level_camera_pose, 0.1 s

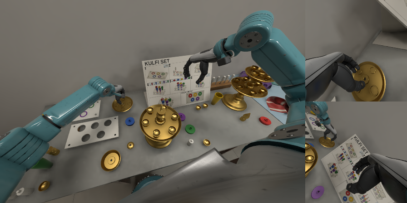R 179 277 375, 0 100 0, -58 0 81, 42, tips 15 18 125, 24 75 125, 7 75 125. L -199 478 424, 1 100 0, -3 0 -100, 37, tips 15 -21 124, 24 -72 125, 6 -73 125. Base. Head -24 50. Camera 529, 0 76 65, 100 0 0
R545569344500600500442500581042t500500500i500500500m500500500 L450619356501600500497500400037t500500500i500500500m500500500 B500500500 E500500

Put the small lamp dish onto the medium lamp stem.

R545569344500600500442500581043i500499500 L450620356500600500497500400037
